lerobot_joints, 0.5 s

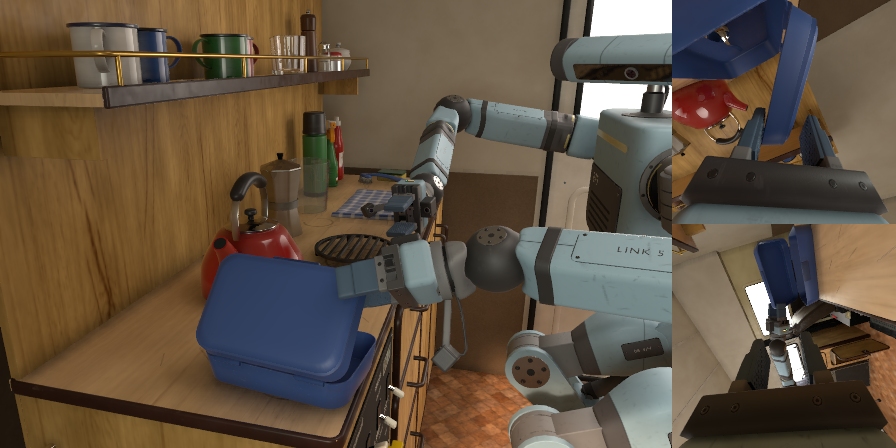R joints 99 5 -108 97 -44 -16 -121, 523 249 933, 18 98 -10, -10 -8 -99, 40. L joints 79 103 -84 123 25 -28 31, 522 596 946, 96 10 -27, 9 79 61, 44. Torso joints 97. Camera 381 1182 1212, 25 -92 -29, -96 -27 0
{"right_j1.pos": 99.4, "right_j2.pos": 4.6, "right_j3.pos": -108.5, "right_j4.pos": 96.5, "right_j5.pos": -44.1, "right_j6.pos": -15.9, "right_j7.pos": -121.3, "right_grip.pos": 42, "left_j1.pos": 79.3, "left_j2.pos": 103.2, "left_j3.pos": -84.0, "left_j4.pos": 123.3, "left_j5.pos": 24.7, "left_j6.pos": -27.8, "left_j7.pos": 30.7, "left_grip.pos": 47, "t1.pos": 96.5}

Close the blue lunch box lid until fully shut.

{"right_j1.pos": 99.4, "right_j2.pos": 4.6, "right_j3.pos": -108.5, "right_j4.pos": 96.5, "right_j5.pos": -44.1, "right_j6.pos": -15.9, "right_j7.pos": -121.3, "right_grip.pos": 42, "left_j1.pos": 77.7, "left_j2.pos": 99.2, "left_j3.pos": -93.3, "left_j4.pos": 129.3, "left_j5.pos": -11.5, "left_j6.pos": -42.5, "left_j7.pos": 33.4, "left_grip.pos": 47, "t1.pos": 96.6}
